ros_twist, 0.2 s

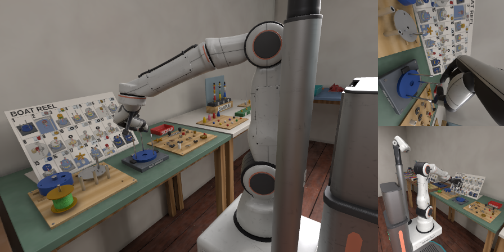R 604 51 150, 23 -67 -70, 96 28 5, 5, tips 25 47 154, 26 83 157, 9 64 90, -14 60 80, -31 59 72. Base. Camera -160 533 426, 66 -69 -30, -74 -67 -8

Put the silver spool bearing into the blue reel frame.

twist: {linear: {x: 0.004, y: -0.025, z: -0.014}, angular: {x: 0.00, y: 0.00, z: -0.07}}
gripper: {position: 0.001}
thumb: {thumb_x: 0.000, thumb_y: 0.000, thumb_z: 0.000}
index: {index_x: 0.000, index_y: 0.000, index_z: 0.000}
middle: {middle_x: 0.000, middle_y: 0.000, middle_z: 0.000}
ring: {ring_x: 0.000, ring_y: 0.000, ring_z: 0.000}
little: {little_x: 0.000, little_y: 0.000, little_z: 0.000}
cmd_vel: {linear: {x: 0.000, y: 0.000}, angular: {z: 0.00}}
